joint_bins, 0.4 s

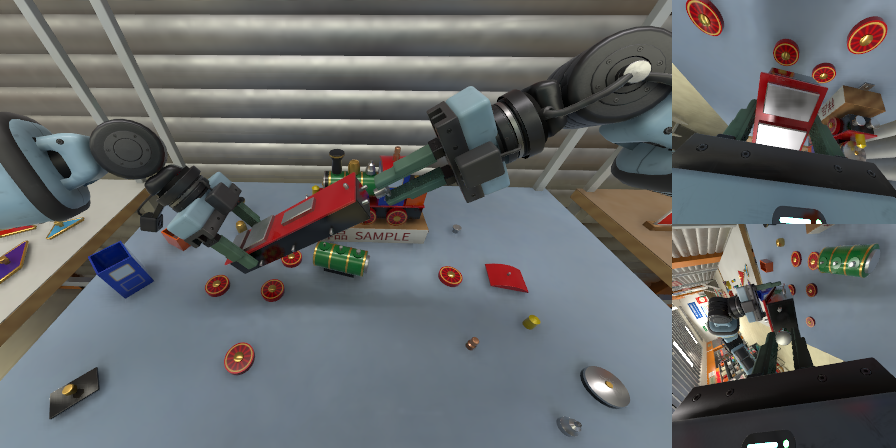R joints 130 48 -79 110 -54 54 -121, 482 -55 271, 2 82 -57, 0 -57 -82, 20. L joints 133 54 -97 108 119 -62 137, 498 155 135, -1 -57 -82, 100 -2 0, 67. Torso joints 323. Base. Camera 223 3 448, 73 3 -69, 4 -100 0

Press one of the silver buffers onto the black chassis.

128 126 124 132 124 121 132 0 128 128 128 128 128 128 128 133 128 128 128 128
